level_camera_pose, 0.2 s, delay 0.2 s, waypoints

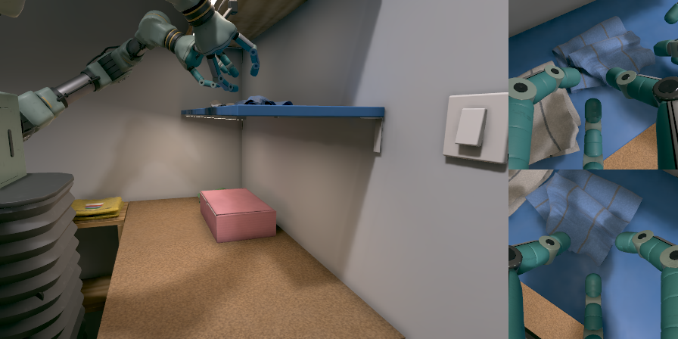R -34 -87 761, 47 68 56, 45 36 -82, 49, tips 0 -33 147, 28 16 147, -28 16 147. L -81 -106 884, 82 53 -21, 4 -42 -91, 30, tips 0 22 146, 19 -11 146, -20 -12 146. Base. Camera 385, 0 17 99, 100 -1 0
R492478440547568556545536418049t500500500i500500500m500500500 L480473471582553479504458409030t500500500i500500500m500500500 B500500500

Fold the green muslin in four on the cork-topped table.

R490477442547569556544536418048 L478473471582554479504458409029 B501500500
